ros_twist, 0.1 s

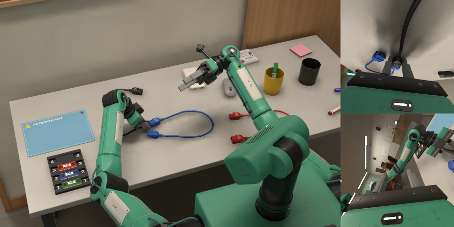R 712 -15 271, -33 94 -11, 51 7 -86, 56. L 804 109 23, 10 -56 -83, 98 19 -1, 27. Base. Camera -504 445 1349, 69 -23 -68, -31 -95 1

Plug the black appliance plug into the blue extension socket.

right_twist: {linear: {x: 0.000, y: 0.000, z: 0.000}, angular: {x: 0.00, y: 0.00, z: 0.00}}
right_gripper: {position: 0.056}
left_twist: {linear: {x: 0.001, y: 0.000, z: -0.015}, angular: {x: 0.00, y: 0.00, z: 0.00}}
left_gripper: {position: 0.000}
cmd_vel: {linear: {x: 0.000, y: 0.000}, angular: {z: 0.00}}
